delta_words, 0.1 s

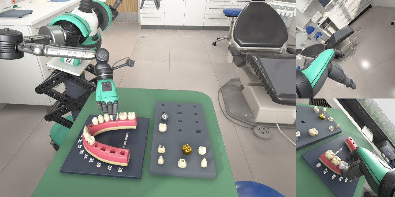R -134 510 666, 0 100 0, 22 0 -98, 13, tips 15 27 124, 15 65 125, 6 45 63, -10 42 56, -22 42 51. L 8 306 1631, 0 100 0, -99 0 11, 96, tips 15 12 123, 21 -106 124, 4 -106 125, -13 -107 122, -28 -104 102. Base. Camera 584, 0 55 84, 100 1 0

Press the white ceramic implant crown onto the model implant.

R up 2 near 1 tipaway 0 close 13t502519494i503481494m500500500r500500500l500500500 L up 1 near 1 B500500500
